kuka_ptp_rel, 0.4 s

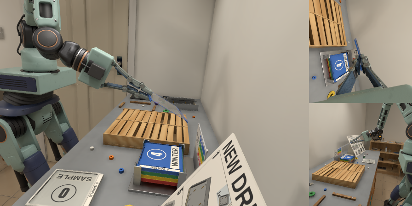R joints 41 32 -8 125 105 60 -63, 534 -210 1042, 86 26 -43, 42 11 90, 4. Torso joints 411. Base. Camera 628 -742 1178, -11 95 -29, 99 14 7

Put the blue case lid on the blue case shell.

PTP_REL {A1 3.06, A2 22.00, A3 2.34, A4 -0.32, A5 22.00, A6 18.30, A7 -21.73}
GRIP(0.0)
